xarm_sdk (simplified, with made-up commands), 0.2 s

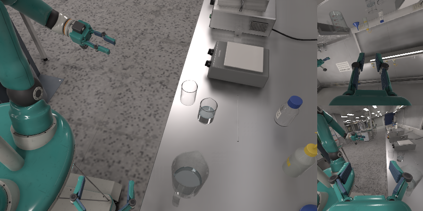R 457 -81 355, -16 98 -7, 98 15 -15, 96. L 302 397 327, 96 -20 -21, 26 91 32, 30. Camera 609 -261 902, -11 59 -80, 98 19 0
right.set_servo_cartesian([457.2, -81.2, 354.5, -114.3, -80.2, 33.3])
right.set_gripper_position(850)
left.set_servo_cartesian([302.4, 396.5, 326.8, 122.6, 67.5, 108.8])
left.set_gripper_position(268)

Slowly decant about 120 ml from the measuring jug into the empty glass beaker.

right.set_servo_cartesian([457.3, -81.3, 354.6, -114.3, -80.3, 33.3])
left.set_servo_cartesian([316.0, 370.5, 314.6, 123.7, 60.9, 102.3])
